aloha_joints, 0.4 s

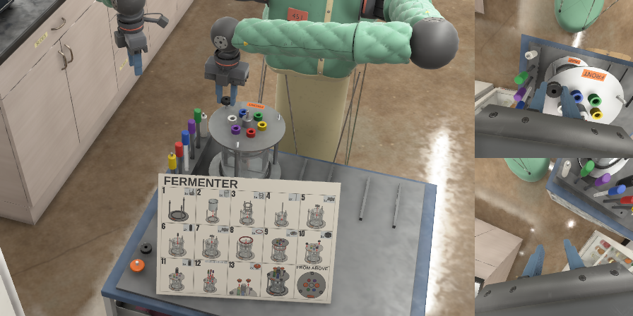R joints 103 79 -85 127 -77 103 -80, 556 -429 290, 0 0 -100, 78 63 0, 39. L joints 110 13 -98 115 105 -79 97, 548 -171 225, 0 0 -100, 4 100 0, 27. Torso joints 714. Base. Camera 1897 184 1304, -71 -17 -68, -25 97 2
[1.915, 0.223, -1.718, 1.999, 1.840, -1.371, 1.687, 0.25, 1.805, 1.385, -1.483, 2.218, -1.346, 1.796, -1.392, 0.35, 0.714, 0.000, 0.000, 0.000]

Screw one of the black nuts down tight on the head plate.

[1.904, 0.222, -1.728, 2.003, 1.823, -1.363, 1.691, 0.00, 1.805, 1.385, -1.483, 2.218, -1.346, 1.796, -1.392, 0.35, 0.714, 0.000, 0.000, 0.000]
